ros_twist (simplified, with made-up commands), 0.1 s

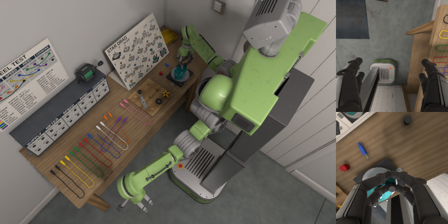R 480 -267 83, 0 0 -100, -49 -87 0, 0, tips 18 -7 143, 18 4 142, -18 14 146, -18 -14 146. L 151 567 190, 1 -1 -100, 100 0 1, 126, tips 18 74 147, 18 -74 147, -18 -74 147, -18 74 147. Base. Camera -26 639 1309, 26 -39 -88, -79 -62 4

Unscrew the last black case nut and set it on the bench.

right_twist: {linear: {x: 0.000, y: 0.000, z: 0.000}, angular: {x: 0.00, y: 0.00, z: 0.00}}
right_gripper: {position: 0.012}
right_thumb: {thumb_x: 0.000, thumb_y: -0.072, thumb_z: 0.020}
right_index: {index_x: 0.000, index_y: 0.100, index_z: 0.030}
right_middle: {middle_x: 0.000, middle_y: 0.101, middle_z: 0.031}
right_ring: {ring_x: 0.000, ring_y: -0.100, ring_z: 0.030}
left_twist: {linear: {x: 0.000, y: 0.000, z: 0.000}, angular: {x: 0.00, y: 0.00, z: 0.00}}
left_gripper: {position: 0.126}
left_thumb: {thumb_x: 0.000, thumb_y: 0.000, thumb_z: 0.000}
left_index: {index_x: 0.000, index_y: 0.000, index_z: 0.000}
left_middle: {middle_x: 0.000, middle_y: 0.000, middle_z: 0.000}
left_ring: {ring_x: 0.000, ring_y: 0.000, ring_z: 0.000}
cmd_vel: {linear: {x: 0.000, y: 0.000}, angular: {z: 0.00}}
